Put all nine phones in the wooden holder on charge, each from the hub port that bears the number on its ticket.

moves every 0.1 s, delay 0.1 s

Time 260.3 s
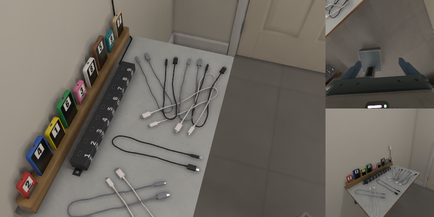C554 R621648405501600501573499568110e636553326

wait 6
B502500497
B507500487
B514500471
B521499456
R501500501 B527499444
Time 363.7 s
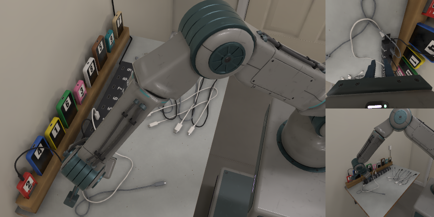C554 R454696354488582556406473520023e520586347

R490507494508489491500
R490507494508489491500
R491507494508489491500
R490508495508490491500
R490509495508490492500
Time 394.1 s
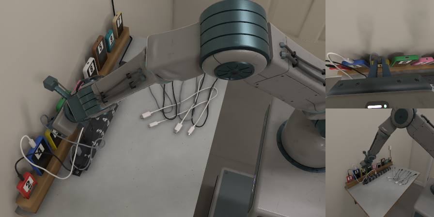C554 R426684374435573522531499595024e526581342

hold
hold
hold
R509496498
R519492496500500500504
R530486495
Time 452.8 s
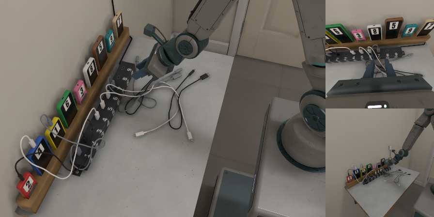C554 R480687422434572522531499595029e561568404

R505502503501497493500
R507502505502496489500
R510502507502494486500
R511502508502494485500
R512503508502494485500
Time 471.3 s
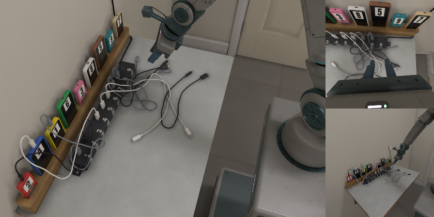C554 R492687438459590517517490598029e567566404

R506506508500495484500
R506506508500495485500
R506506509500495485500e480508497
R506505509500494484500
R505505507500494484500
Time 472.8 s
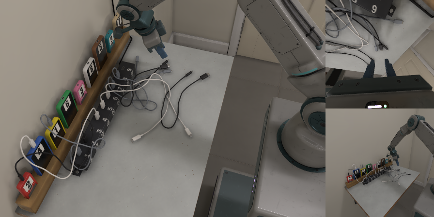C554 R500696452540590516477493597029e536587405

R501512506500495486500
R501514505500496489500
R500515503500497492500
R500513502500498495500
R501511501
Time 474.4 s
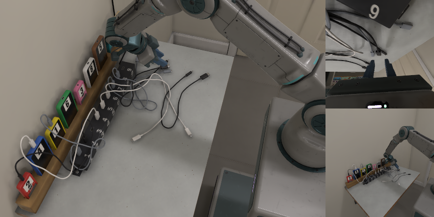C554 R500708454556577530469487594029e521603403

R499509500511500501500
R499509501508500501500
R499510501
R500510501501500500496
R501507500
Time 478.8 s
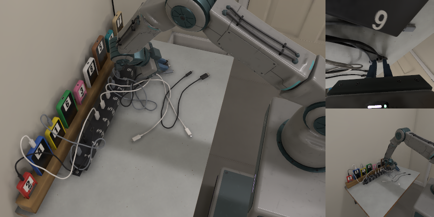C554 R501715455555572543470470590017e516606397

R501502501
hold
hold
hold
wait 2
R500500500500499500492
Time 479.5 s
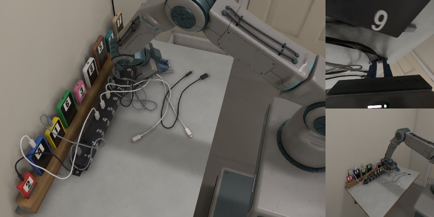C554 R502716455554572543470470590017e516606397

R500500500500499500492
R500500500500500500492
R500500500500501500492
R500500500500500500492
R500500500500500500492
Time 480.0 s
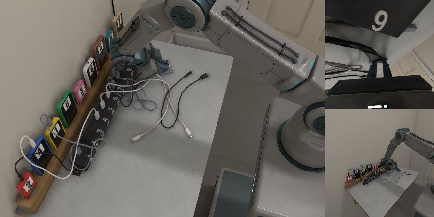C554 R502716455554572543469470590015e516606397

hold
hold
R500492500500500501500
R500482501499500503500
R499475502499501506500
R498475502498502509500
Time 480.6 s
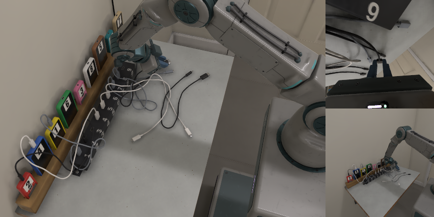C554 R501711455552574542471469591015e518603397

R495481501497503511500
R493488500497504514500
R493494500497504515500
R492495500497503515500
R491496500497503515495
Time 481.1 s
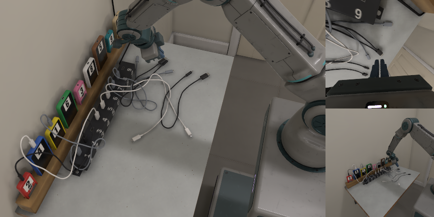C554 R498703456535587536484468593004e527590398

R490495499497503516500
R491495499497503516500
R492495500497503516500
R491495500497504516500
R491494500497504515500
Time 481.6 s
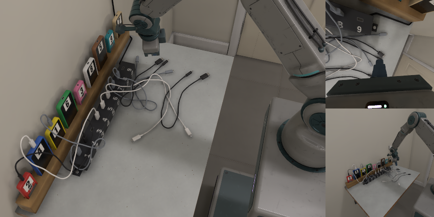C554 R494701456510595530498470596000e536583401

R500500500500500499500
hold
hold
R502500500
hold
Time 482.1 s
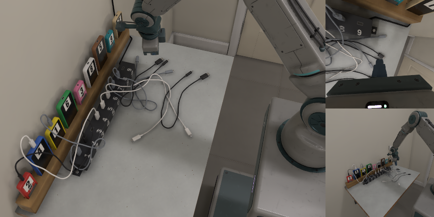C554 R493700456508595529500471596000e538582402

hold
R500501500500498498500
R501501501500496496514
R501502502500493492507
R501503502500491489495
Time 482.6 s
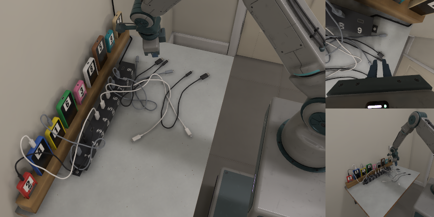C554 R493701456511595529495471596014e537582402

R502504503501490488500
R502503504501490487504
R502502503500490487500
R502503503500490487503
R503503504501489487500
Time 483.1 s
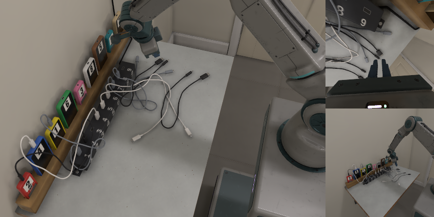C554 R494702458527590533470475592015e532588402

R502503504501489487503
R502502504500490488500
R502502504500490488504
R502502503501490487500
R501503503501490487503
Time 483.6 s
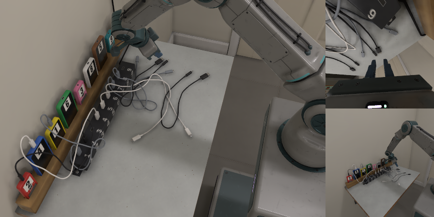C554 R495704460540582540448484584021e526594402

R502503504501490487500
R502504504500490488500
R502507503500492490500
R501511502501494493500
R500512501500496496500
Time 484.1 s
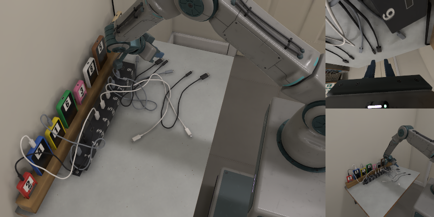C554 R496707461549572549432497573024e520602400

R500511501500498498504
R501508501
R500503500500500499497
R500500500500500500500
R500500500
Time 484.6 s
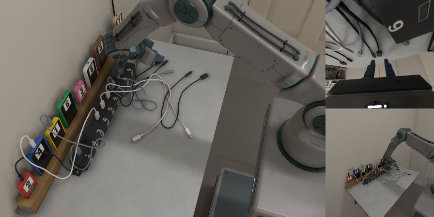C554 R496711462551570550430499571025e518606400

hold
hold
R499504500500500500497
R499509500500500500495
R499512500
R499511501
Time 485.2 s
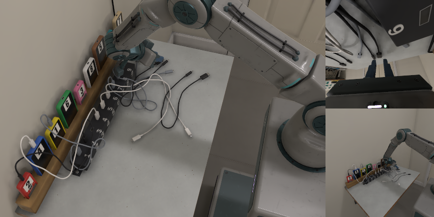C554 R496713462550570550430499571020e517607401

hold
R500502500
hold
hold
R500500500500500500497
R500501501
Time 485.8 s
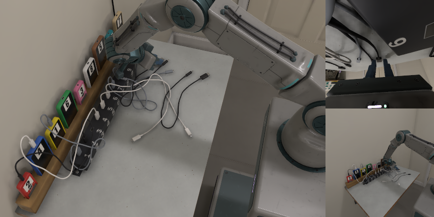C554 R495716462550570550430499571020e517610401

R500502501
R500503501
R500502500
hold
hold
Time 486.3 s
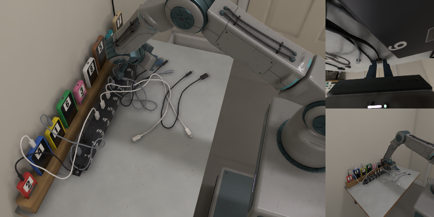C554 R496717462550570550430499572017e516611401

hold
hold
hold
R501501500
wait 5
R500500500
R500500500500500500483
hold
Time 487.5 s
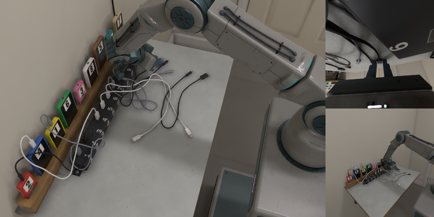C554 R496717462550570550430499571017e516611401

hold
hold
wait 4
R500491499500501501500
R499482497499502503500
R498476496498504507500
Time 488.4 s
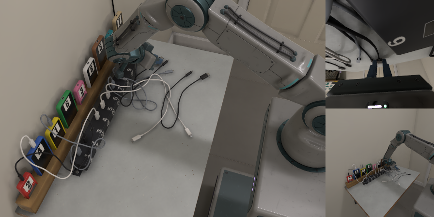C554 R495714462550571550431498572015e517609401

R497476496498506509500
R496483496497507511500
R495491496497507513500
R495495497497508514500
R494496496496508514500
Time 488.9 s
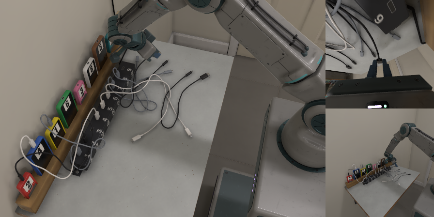C554 R493705460540582541441489580015e524598402

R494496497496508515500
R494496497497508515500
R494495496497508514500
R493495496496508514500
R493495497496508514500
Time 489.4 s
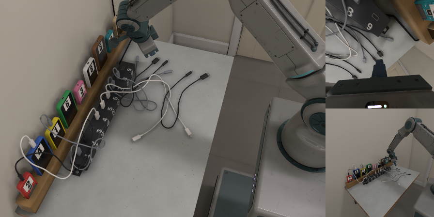C554 R490703458521593531458480589000e532590405

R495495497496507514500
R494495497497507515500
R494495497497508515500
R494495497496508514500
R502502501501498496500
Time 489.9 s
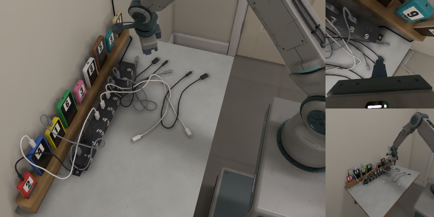C554 R487700456499597523478477595000e540584407

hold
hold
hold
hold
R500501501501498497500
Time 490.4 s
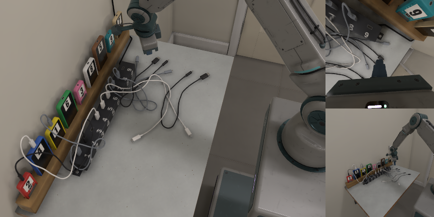C554 R488701457504597525473477594000e539584407

R502501502502495494514
R503502503503493491508
R504503503503492488510
R505504504504491487500
R505503505504490487504
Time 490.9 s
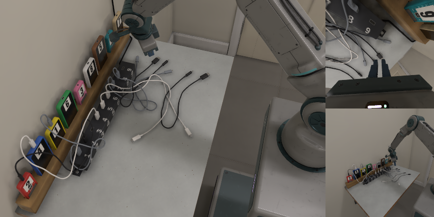C554 R489702458516594530459478589010e535587405

R504503504504490487500
R504503505504491487504
R503503504504491487500
R504503505504490487504
R503502505504490487500
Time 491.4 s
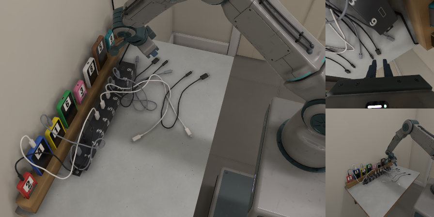C554 R491704460531586541439485578022e528593403

R503502505504491487504
R503503505504491487500
R503504504504491487500
R502508504503493490500
R502512502502495494500
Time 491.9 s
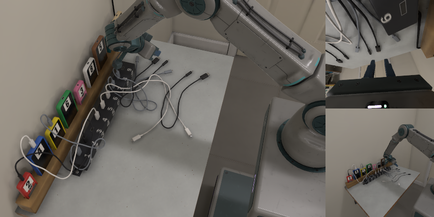C554 R493706463543573553425496566026e521600399

R502512501502497496500
R501510500501499498504
R500506500
R500502500500500500497
hold
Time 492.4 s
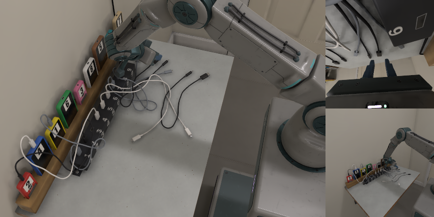C554 R493711463544570556422499563029e517605399

hold
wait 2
R501504500
R501509499500500500497
R500511499500500500507
R499510499
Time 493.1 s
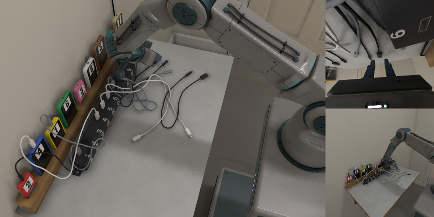C554 R494713463544570556422499563024e517606399

R500506500
R500502500
hold
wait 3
R500502501500500500495
R500504501
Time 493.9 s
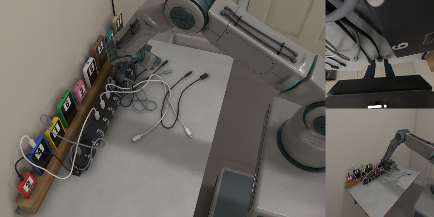C554 R493715463544570556422499563024e516608399

R501504501
R501502500
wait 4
R500501500
hold
hold
hold
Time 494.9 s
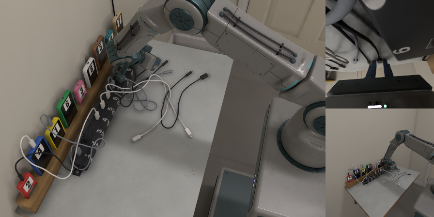C554 R493717463544570556422499563019e516609399

R500501500500500501481
hold
hold
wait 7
R499498501
R499494502
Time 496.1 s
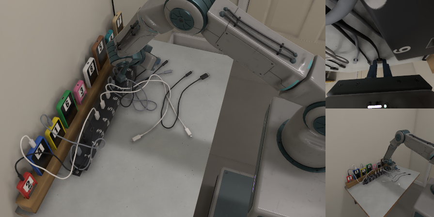C554 R493717463544570556422499563015e516609399

R500489503
R501486502
R501486502
R500489502
R500492502
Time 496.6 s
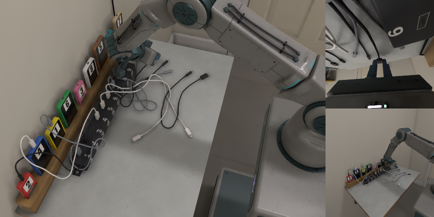C554 R494711464544571556422498563015e518605399

R500494501
hold
hold
hold
R500499500499502502500
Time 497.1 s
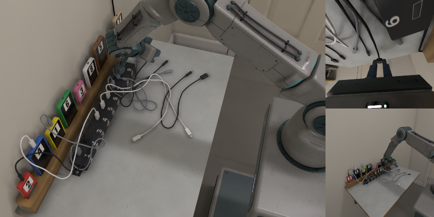C554 R494709465544570556422498563015e518604399

R500498500498504505500
R499497501497505508500
R499497500497506509500
R499496500497507510500
R499496500497507511500
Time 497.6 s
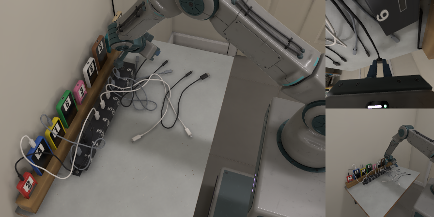C554 R493708465540577550427493568015e521601401

R498496501497507511500
R498496501496506511500
R498496500496506511500
R499496500497507511500
R498496500497507511500
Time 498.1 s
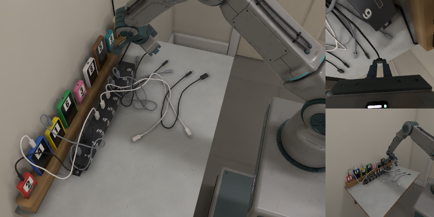C554 R492706465529587541439484578015e528595405

R498496500497507511500
R499495500496507511500
R498495501496507511500
R498496501497506511500
R498496500497506511500
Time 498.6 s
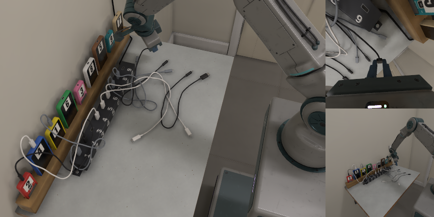C554 R491703465515593532454478586015e535589408

R497495500497507511500
R496495500496507511500
R496497499496507510500
R496498499497507511500
R495498499497507511500
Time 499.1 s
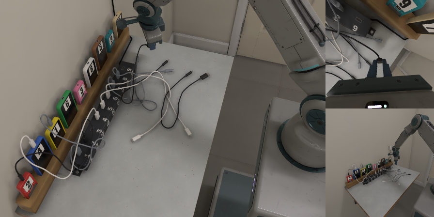C554 R490701465500597526470475592015e542585411

R494498498497506511500
R494498499497506511500
R495498498496507511500
R495497498496507511500
R494498499497507511500
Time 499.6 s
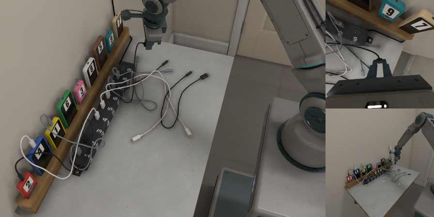C554 R487700464483596521488476596015e549583415

R494498499497506511500
R494497499497506511500
R495497499497507511500
R494497499496507511500
R494498499496507511500
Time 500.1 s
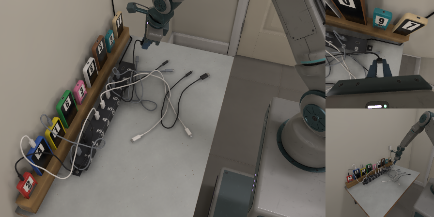C554 R484699464466592519504481598015e555582419

R495498500497506511500
R496498499497505510500
R497498499497505508500
R498498500498504506500
R498499499499502504500
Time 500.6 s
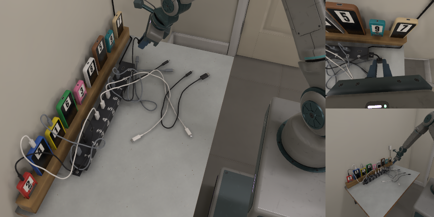C554 R481698464452586518518489598015e563584424

R499499499500501502500
hold
hold
hold
hold
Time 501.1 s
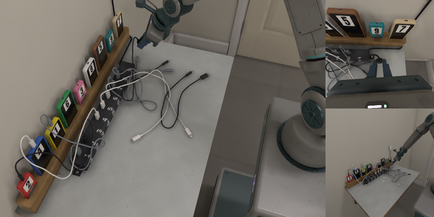C554 R481697463449584519521491597015e565584425

hold
hold
R495502497499502502500
R489504492498503505500
R483507487498504508500
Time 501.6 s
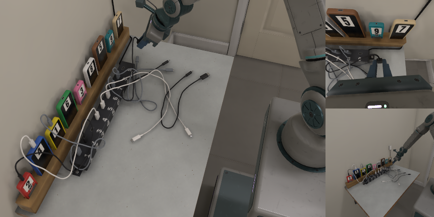C554 R480698463448583519522491597015e564584425

R480509484498505509500
R479509481498505508500
R481507480499503506500
R485505481499501503500
R489504483
